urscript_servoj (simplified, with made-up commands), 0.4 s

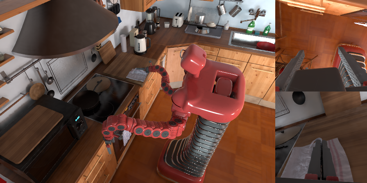R joints 60 8 -28 24 12 -26 146, 729 -399 984, 98 9 -20, 0 -92 -40, 2. L joints 93 37 -29 5 22 -39 -10, 493 557 1020, 1 0 -100, 27 -96 0, 80. Torso joints 608. Camera 12 1071 2206, 32 -64 -69, -91 -42 -3
right: servoj([1.0488, 0.1438, -0.4884, 0.4205, 0.2106, -0.4623, 2.5430])
right: rq_move(249)
left: servoj([1.6234, 0.6531, -0.5076, 0.0809, 0.3780, -0.6888, -0.1781])
left: rq_move(0)
set_torso([0.608])

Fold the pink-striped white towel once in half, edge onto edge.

right: servoj([1.1527, 0.1347, -0.4770, 0.3914, 0.3016, -0.4532, 2.5017])
right: rq_move(254)
